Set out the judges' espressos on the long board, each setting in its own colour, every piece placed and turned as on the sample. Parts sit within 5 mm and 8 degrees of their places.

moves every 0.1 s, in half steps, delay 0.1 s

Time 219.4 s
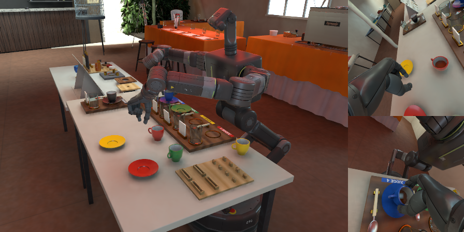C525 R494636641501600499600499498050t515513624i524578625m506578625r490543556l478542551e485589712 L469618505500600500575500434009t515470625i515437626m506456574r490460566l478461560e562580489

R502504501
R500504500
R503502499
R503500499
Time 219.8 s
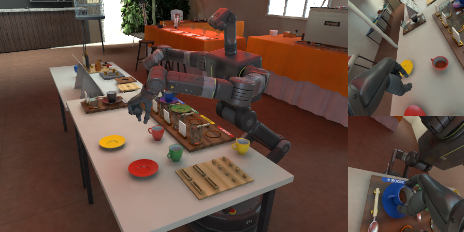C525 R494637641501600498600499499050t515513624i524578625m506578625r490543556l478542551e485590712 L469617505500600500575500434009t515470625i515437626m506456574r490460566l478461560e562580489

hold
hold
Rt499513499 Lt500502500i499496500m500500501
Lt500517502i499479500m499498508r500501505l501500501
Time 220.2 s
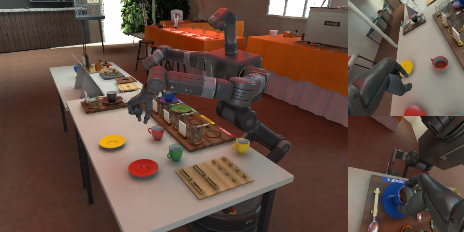C525 R494638641501600498600499499050t515513624i524578625m506577625r490543556l478542551e485590712 L469617505500600500575500434009t515470625i515437626m506456574r490460566l478461560e562580489

Lt500541498i501456494m497475534r499491529l501500515
Lt500556487i503445485m496436539r495455548l497479541
Lt500546482i503459484m497421522r495424537l490440540
Lt499529483i505477488m500442502r499425511l490417508
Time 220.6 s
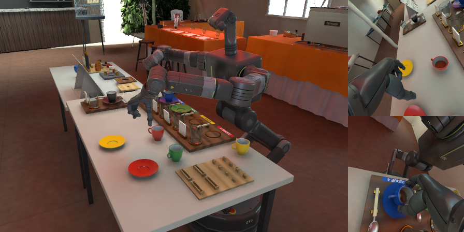C525 R494638641501600498600499499050t515513625i524578625m506578625r490543556l478542551e485590712 L469618505500600500575500434079t515507624i516395621m504433609r489450597l479461579e561580489

Lt500512490i504490493m502474494l493435483
Li503495496m501489495r502483493l499469479
Lr501490494
Rt500506499i500497500m500497499 L497500501m500496498r500493496
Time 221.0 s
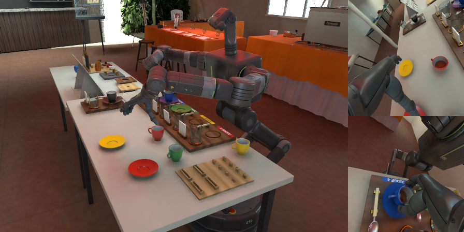C525 R494638641501600498600499499050t515513625i524578625m506578625r490543556l478542551e485590712 L469617505500600500575500434096t515536607i521371608m504373610r488376609l469377586e561580489

R502498501t500501500i500499500m500499500 L491504505l500499499
Rt500499500i500501500m500501500 L478510512500496500500
Rt500499500i500502500m500502500 L465518518499490502500
R502492501t500498500i500503500m500503500 L449528524501484503500
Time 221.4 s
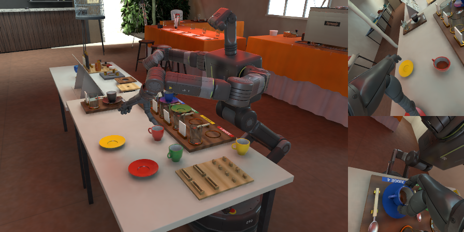C525 R494638641501600498600499499052t515512624i524579625m506578626r490543556l478542551e485590712 L466619506500600500576500435096t515536606i521370607m504369608r488369605l469375583e559581490

R502482501t500497500i500503500m500503500 L435534532501478503500
R502470501499502502500t500492500i500508500m500509500r500498504l501498502 L425540536500474504500
R502456501500506500500t500492500i500510500m500511500l501498503 L421544539500470504500
R502456501500516500500r500498507l501498506 L424550538500470504500e444512546
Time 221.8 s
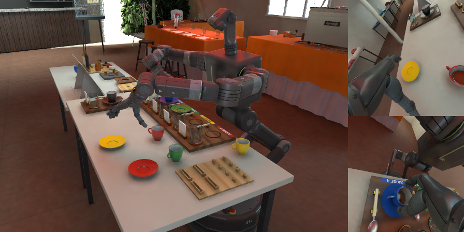C525 R494634641501600498600499498061t515508625i524583625m506583626r490543556l478541551e485589713 L453626512498600501585502447096t515536606i521370607m504369608r488369605l469375583e550583496

R500468500500528500500 L428552533498472506500
R499480502500536500500m500501500l500499503 L444554527498476506500
R498484504502538501500r500500502l500500502 L462554519500480504500
R497484503502538501500r500500502l500500502 L479546509501488503500
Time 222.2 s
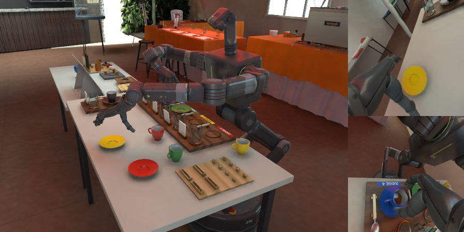C525 R493628642501600498598499480075t515502624i524591625m506592626r490541563l479539557e488588716 L437638519496600500594504465096t515536606i521370607m504369608r488369605l469375583e539587505

R497484503500536500500 L492534503499494502500
R497486503500536500500r500500502 L498518499
R496488505500538500500
R493488506500538500500
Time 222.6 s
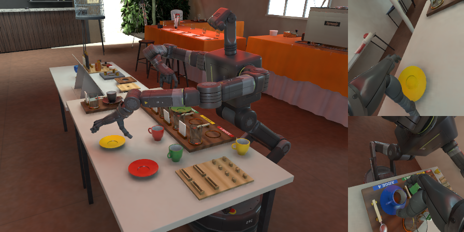C525 R492625642500600499589499455075t514502624i524591625m506592626r490541565l479539559e494588721 L434645520495600499595505471096t515536606i521370607m504369608r488369605l469375583e537591508

R493488506500538500500
R494488504500536500500
R494488504500536500500
R493488506502536501500
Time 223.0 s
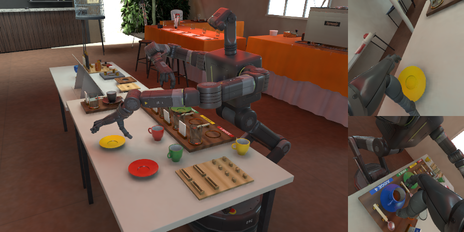C525 R490623644500600499573499432075t514502624i524591625m506592626r490541566l479539559e500589727 L434646521495600499595505471096t515536606i521370607m504369608r488369605l469375583e537591508

R492490508502538501500
R493490506500538500500
R493490506500538500500
R491488505500536500500
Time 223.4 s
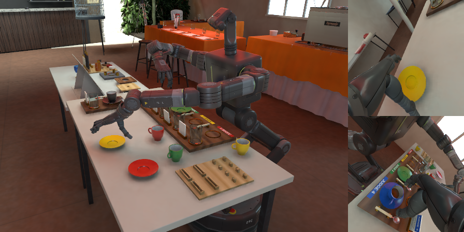C525 R488621645500600500551500414075t514502624i524591625m506592626r490541566l479539559e507589731 L434646520495600499595505471096t515536606i521370607m504369608r488369605l469375583e537591508

R491488505500536500500e524508514
R492490508500536500500e524510514
R493490506500536500500e523510514
R493490506500528500500e517506507
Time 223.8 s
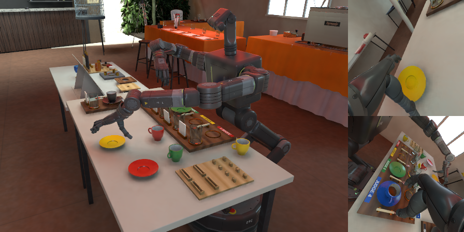C525 R486619647500600500526499404075t514502624i524591625m506592626r490541566l479539559e513591734 L434646520495600499595505471096t515536606i521370607m504369608r488369605l469375583e536591508

R493490506500520500500
R496492505500510500500
R497494501502504501500
hold
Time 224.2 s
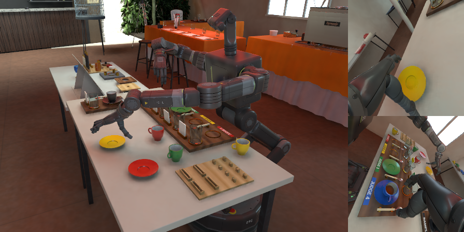C525 R484618648501600499511499401075t514502624i524591625m506592626r490541566l479539559e515592735 L434646520495600499595505471096t515536606i521370607m504369608r488369605l469375583e536591508

R503498499
hold
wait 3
R505498498
R506498496
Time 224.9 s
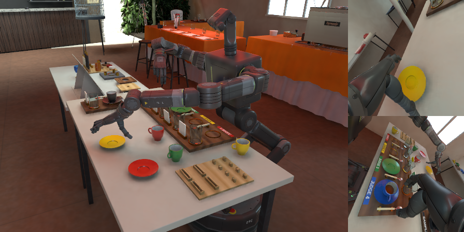C525 R484617648500600500510500401075t514502624i524591625m506592626r490541566l479539559e515592735 L434646521495600499595505471096t515536606i521370607m504369608r488369605l469375583e536591508

hold
hold
hold
L504508500t500495505i500505505m500505505r500505505l502504505
L504518500
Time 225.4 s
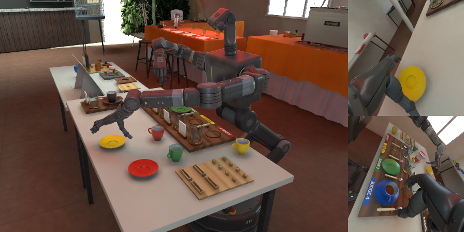C525 R484617648500600500510500401075t514502624i524591625m506592626r490541566l479539559e515592735 L434646520495600499595505471096t515536606i521370607m504369608r488369605l469375583e537591508

L503524499i500505504m500506504r500506505l502504505
L501522498t500497502i500506504m500506504r500506505l501505505
L503518499t500497502i500506504m500506504r500506504l501505505e498506506
L503512499t500497502m500504504r500506504l501504504e498502504
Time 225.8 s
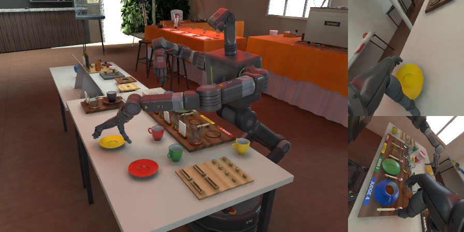C525 R484618648500600500510500401075t514502624i524591625m506592626r490541566l479539559e515592735 L434651520495600499595505471096t515531612i521378613m504377614r488377612l471381591e536594508

L503504499t500497502i500503503m500504504r500506504l500503503
Lt500497502i500503503m500505504r500505504l500504504
Lt500497502i500504503m500506504r500505503l500505504
Lt500496503i500506504m500506504r500506503l500505504
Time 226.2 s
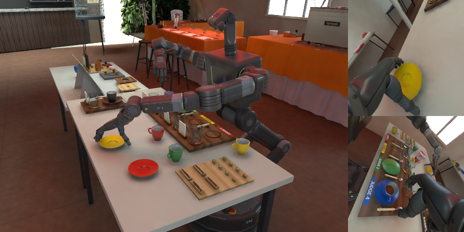C525 R484618648500600500510500401075t514502624i524591625m506592626r490541566l479539559e515592735 L434653520495600499595505470096t515526615i521382617m504383620r488384617l472386595e536594508

Lt500496502i500506503m500506503r500506503l500505503
Lt500496502i500506503m500506503r500505503l500505503
Lt500495503i500506504m500506503r500504502l500505503
Li500504502m500505502r500505502l500505504
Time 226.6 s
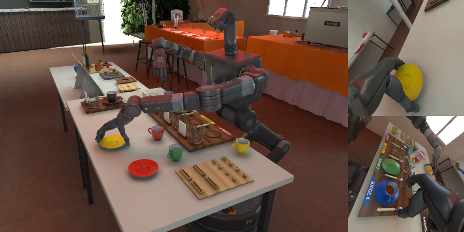C525 R484617648500600500510500401075t514502624i524591625m506592626r490541566l479539559e515591735 L434652520495600499595505471096t515522617i521388621m504389623r488390620l472392599e536594508

Lt500496502i500505503m500506501r500505501l500503503
Lt500499500i500501500m500505500
Lt500495502i500502501m500501500r500501500l501503502
Lt499490503i500505501m500501500r500501500
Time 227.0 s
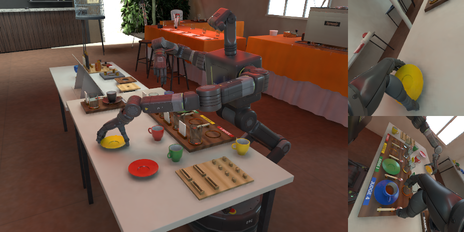C525 R484617648500600500510500401075t514502624i524591625m506592626r490541566l479539559e515591735 L434652520495600499595505471096t516519619i521391623m504394625r488395621l472397603e536594508

Lt499484505i500508503m500503501r500502501
Li500509503m500505501r500503501
Lt499488503i499510503m500507501r501505501
Lr501504501
Lt498489502
hold
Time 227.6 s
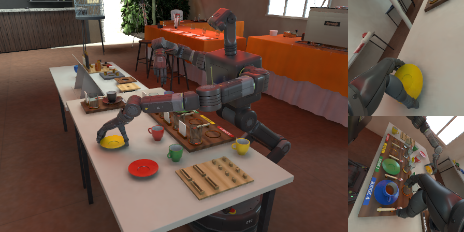C525 R484617648500600500511500401075t514502624i524591625m506592626r490541566l479539559e515591735 L434652520495600499595505471096t516516621i521391622m504393625r487394621l472399604e536594508

hold
L502490501
L507478503502502501500
L522462509502504501500
L540452519500510500500t496491502i499511504m501508502r501505501
L559446529500522500500
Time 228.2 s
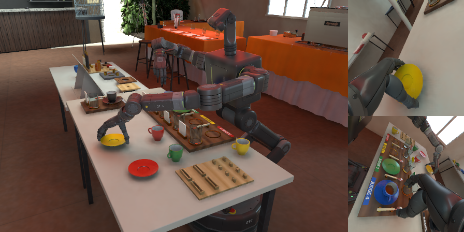C525 R484618648501600500510500401075t514502624i524591625m506592626r490541566l479539559e515592735 L436649521495600500595505469096t516515621i521390622m503392625r487393621l472399604e538592506

L574448537500536500500e545474458
L585450541502546501500e550480458
L589454546501550498500
L593456547502552496500
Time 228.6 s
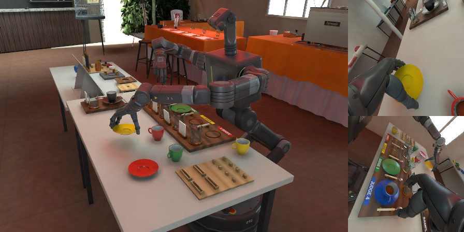C525 R484617648500600500510500401075t514502624i524591625m506592626r490541566l479539559e515591735 L450638529494600501585505448096t515517621i521391623m504393625r487394621l472399604e548586497

L593458547502552496500
L595460548501554498500e533494479
L596462550501554498500e528492484
L596462550501554498500e522492488
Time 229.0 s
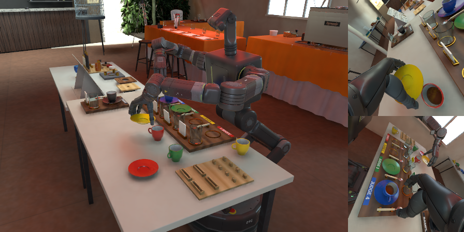C525 R484618648501600500510500401075t514502624i524591625m506592626r490541566l479539559e515591735 L469630539496600502560504420096t515516621i521391623m504393625r487394621l472399604e556585491

L595464548502552496500e519494491
L595468548502552496500t498490502i498510503r502505501e514496493
L596468550501554498500e511498494
L600474552501554498500e505496498
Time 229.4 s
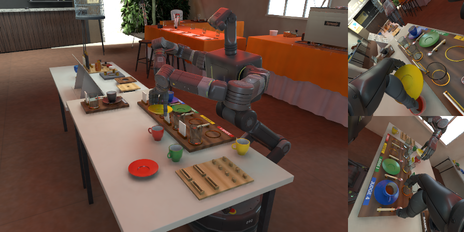C525 R484617648500600500510500401075t514502624i524591625m506592626r490541566l479539559e515591735 L487623548498600503531504405096t515516621i521391623m504393625r487394621l472399604e561584488

L598478551502552496500e503496499
L600486552502554496500e497500501
L598498551501554498500e492504503
L596516550499552497500e487510505
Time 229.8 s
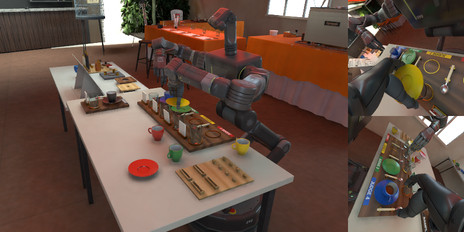C525 R484618648500600500510500401075t514502624i524591625m506592626r490541566l479539559e515591735 L510619561501600504488504401096t515516621i521391623m504393625r488394621l472399604e562583488

L589536547499550497500e479520509
L570560535501542498500e482532508
L548580524501532498500e484542508
L525580513501518498500t498492502r501506502e489544506
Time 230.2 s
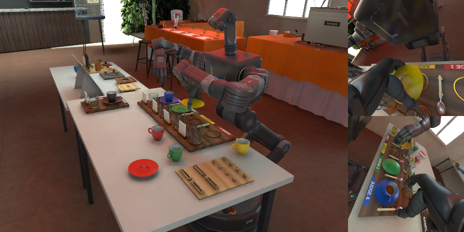C525 R484617648500600500510500401075t514502624i524591625m506592626r490541566l479539559e515592735 L528626570503600502454503411096t515516621i521391623m504393625r488394621l472399604e559587489

L511572505e497540501
L503552499
L501530498
L501512498
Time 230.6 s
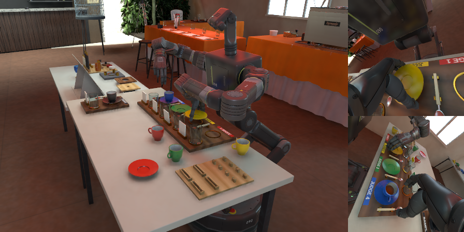C525 R484618648500600500510500401075t514502624i524591625m506592626r490541566l479539559e515591735 L531642572504600502447504415096t515517621i521391623m504393626r488395622l472399604e558595490

hold
hold
hold
L503500499499500497500
L504502500499500493500
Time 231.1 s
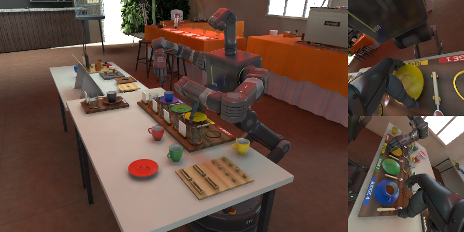C525 R484617648500600500510500401075t514502624i524591625m506592626r490541566l479539559e515591735 L531643572504600502447504415096t515517621i521391623m504393626r488395622l472399604e558596490

L504506500499500491500
L503508499
L501508498
L501508498
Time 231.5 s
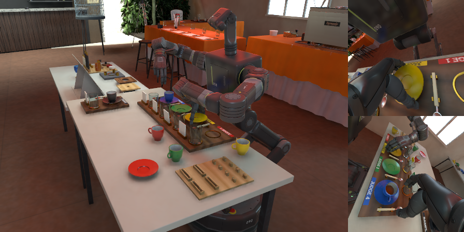C525 R484618648500600500510500401075t514502624i524591625m506592626r490541566l479539559e515591735 L531645572509600501447506415096t515517621i521391623m504393626r488395622l472399604e557597491

L502506501
L502504501
L503502499
hold
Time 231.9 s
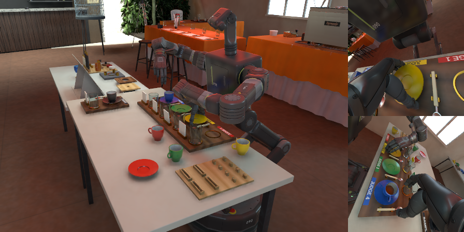C525 R484617648500600500510500401075t514502624i524591625m506592626r490541566l479539559e515591735 L531647572508600501447505415096t515517621i521391623m504393626r488395622l472399604e557598491

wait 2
Lt499495501i499505501m501503500r501502501
L501498498t501500500i500501500m500501500r500501500
Lt500501499i500499499m500499499r500499500l500499500
L503496499t500502499i500498499m500499499r500499499l500498499
L502488501t499502499i500498499m500498499r500497499l500498499
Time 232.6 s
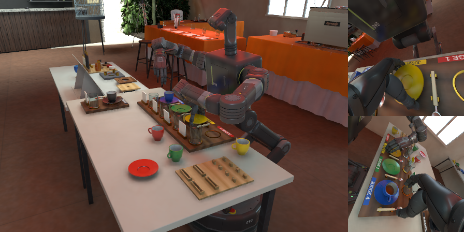C525 R484617648500600500510500401075t514502624i524591625m506592626r490541566l479539559e515591735 L531647572508600501447505415096t516519620i521390622m504392625r487394622l472399604e557598491

L501476498t499502498i500497498m500497498r500497498l500497498
L498458495500496500500t500505496i500493495m500490493r500491494l500491494
L496442488500492500500t501511493i500488491m500485489r500488492l500486490e509464493
L489432474500482500500t499514489i500484488m500484488r500486490l498483486
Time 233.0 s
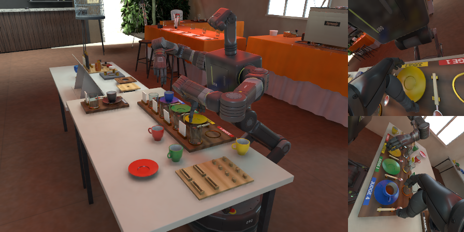C525 R484617648500600500511500401075t514502624i524591625m506592626r490541566l479539559e515591735 L531640571508600501449505414096t515523617i521385618m504385620r487387617l473393601e557596491

L479432457499472502500t499511490i500487490m500488490r500485489l497485485
L473446445499466502500i500493494m500493494r500490493
L468460437501464503500r500494495l498494493
L465472432502462501500
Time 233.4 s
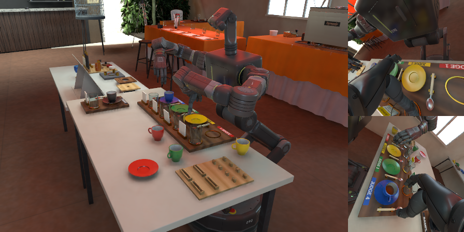C525 R484617648500600500510500401075t514502624i524591625m506592626r490541566l479539559e515591735 L527629564507600502464505407096t515536606i521371607m504371609r487371606l470378587e564589486

L464482431500464500500e546488482
L462490430499464502500
L461494428498462504500
L463500428499462502500
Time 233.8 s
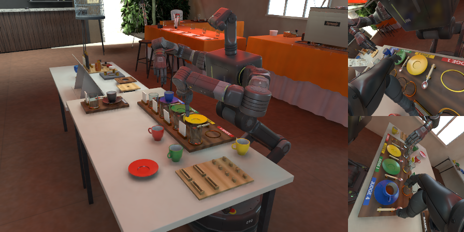C525 R484618648500600500510500401075t514502624i524591625m506592626r490541566l479539559e515591735 L517625547505600505494505400096t515536606i521370607m504370608r487369604l469375584e574587483

L463504428499462502500
L463508428499464502500
L463508428498464504500e524498495
L462510430498464504500e521496496
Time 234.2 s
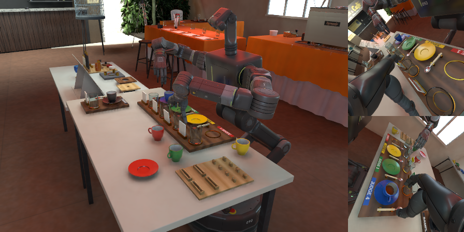C525 R484617648500600500510500401075t514502624i524591625m506592626r490541566l479539559e515591735 L510626534503600506518505402096t515536606i521370607m504370608r487369604l469375584e581589481

L462512430499462502500
L464514431499462502500
L464514431498464504500
L464514431498464504500
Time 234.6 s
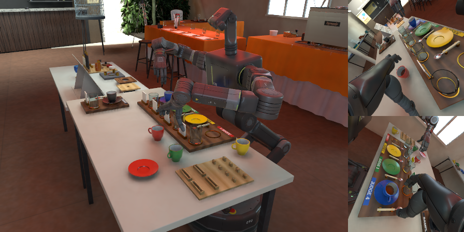C525 R484617648500600500510500401075t514502624i524591625m506592626r490541566l479539559e515591735 L502629519500600506545505411096t515536606i521370607m504370608r487369604l469375584e585589480

L463516433497464501500
L463516433497462501500e500498500
L461516432499462502500e496496500
L464514431498462504500
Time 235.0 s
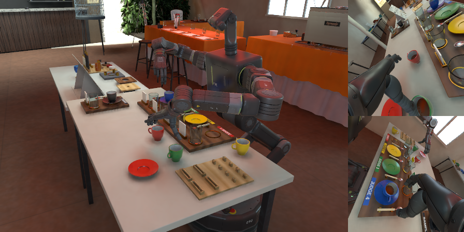C525 R484617648500600500510500401075t514502624i524591625m506592626r490541566l479539559e515591735 L492633502497600504570505429096t515536606i521370607m504370608r487369604l469375584e585590480

L463516433497464503500
L463516433497464501500
L463518433497464501500
L463522433497464501500
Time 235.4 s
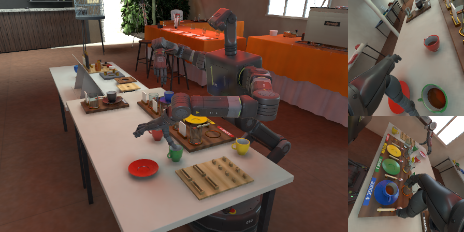C525 R484617648500600500510500401075t514502624i524591625m506592626r490541566l479539559e515591735 L484636488496600502586505450096t515536606i521370607m504370608r487369604l469375584e582590480

L463524433497468501500
L465524438497476501500
L470524447499486502500e465506512
L483524467499494502500
